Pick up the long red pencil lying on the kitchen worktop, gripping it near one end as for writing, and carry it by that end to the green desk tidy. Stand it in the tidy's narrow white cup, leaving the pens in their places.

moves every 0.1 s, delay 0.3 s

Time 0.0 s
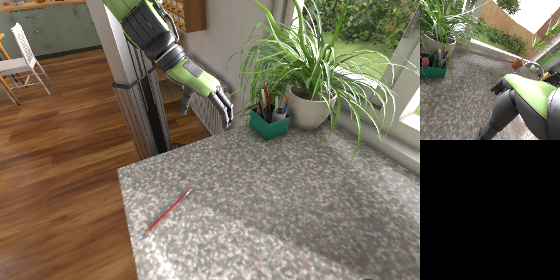C540 R494572360500600500594500466096t515488623i521606624m504606625r487607622e429474397

hold
Rm500498500
Ri498500500m500481499r500489501
Ri496500500m500456485r500458494
Ri495500500m502444462r502436467
Rm502457456r503448447
Ri498500500m502481468r502476456
Rm501495486r501496478
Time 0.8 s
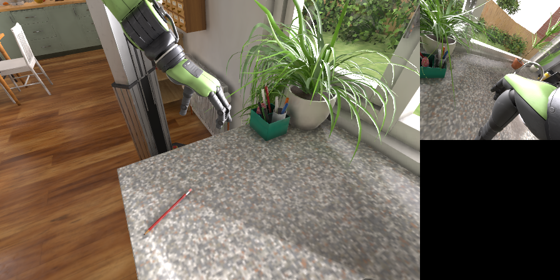C540 R494572360500600500594500466087t515488623i518605624m504574618r487579621e428474397

Rm500499493r500499493
Rt500501500i499499500m500500495r500500495
R498500496500501500500t500509501i499491501
R494499489500502500500t500512501i500489501
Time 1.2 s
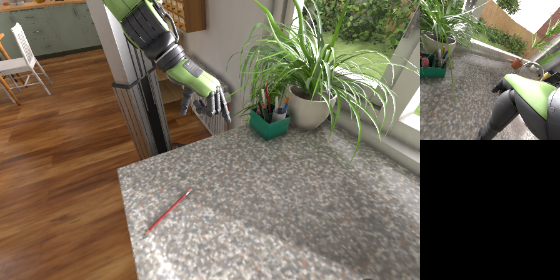C540 R494572360500600500594500466071t515488623i516605624m506543579r490540571e428474397

R488499479500503500500t500514500i500485497
R482498471500505500500t500512494i500487490
R477497465500506500500t500513487i501485483
R473495462500506501500t500512484i501489486
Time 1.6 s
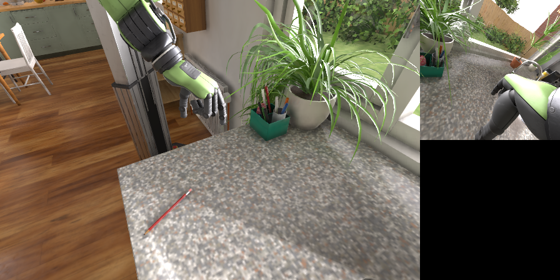C540 R492572357500600500593500464057t515497624i515595625m506544574r490540567e428474397

R470493461500507501500t501510487i502490492
R470491462500508501500t501513493i501490498
R468490464499508501500i501489500
R467489466499507501500t501511499i500495500
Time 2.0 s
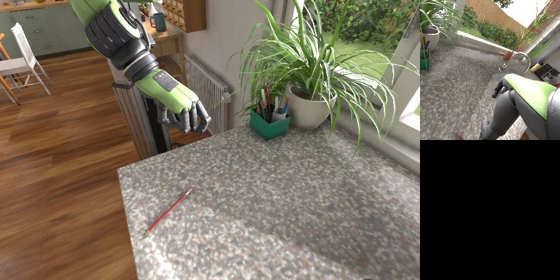C540 R481570341499600500590501456031t516514611i516577608m506544574r490540567e424478396

R467489469499507502500t501506500i500498500
R469488473498507502500t500500499i501496498m500500499r500500498
R475490479498506501500t500495500i501497500m501500500r500500499
R482492485499504501500t500500501i500498500m500500501
